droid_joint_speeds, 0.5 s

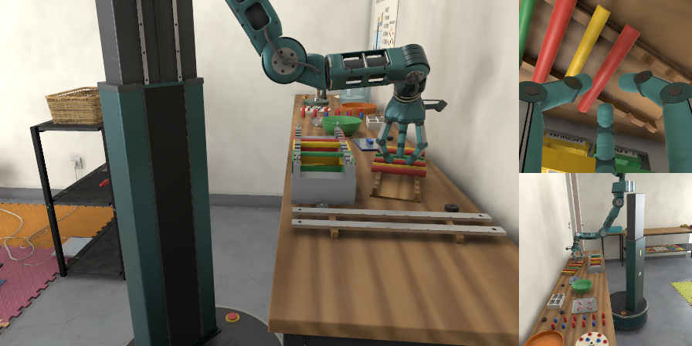R joints -45 25 70 42 -80 109, 351 392 70, -4 7 -100, 42 -91 -8, 32, tips 0 -24 152, 21 12 153, -21 12 152. Torso joints 767. Base. Camera 770 -505 355, -67 66 -33, 70 71 -1

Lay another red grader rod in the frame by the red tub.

[0.05, 0.00, -0.28, 0.15, 0.20, -0.27, 0.77, 0.000, 0.000, 0.000, 0.000, 0.000, 0.000, 0.000, 0.000, 0.000, 0.000, 0.000, 0.000, 0.000]
